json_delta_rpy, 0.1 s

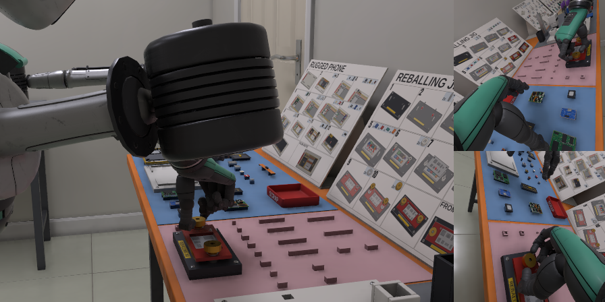R 437 77 31, 0 1 -100, 63 77 1, 17, tips 17 24 107, 17 70 108, 7 44 75, -9 40 66, -21 39 59. L 478 320 90, 0 -30 -96, -63 75 -23, 96, tips 15 12 123, 21 -106 124, 4 -106 125, -13 -107 122, -28 -104 102. Base. Camera 276 -734 335, 24 95 -21, 97 -25 0

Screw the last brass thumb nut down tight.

{}
